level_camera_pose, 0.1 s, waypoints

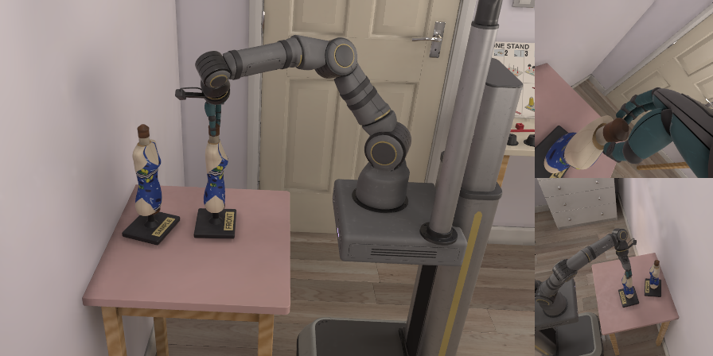R -116 589 1280, 1 100 0, 2 0 100, 37, tips 12 15 104, 20 64 105, 6 64 106. Base. Camera 1627, 1 50 87, 100 -3 0
R471647570501600500502500600037t500500500i500500500m500500500 B500500500

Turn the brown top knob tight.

R473635570501600500502500600070t500483500i500516500m500517500
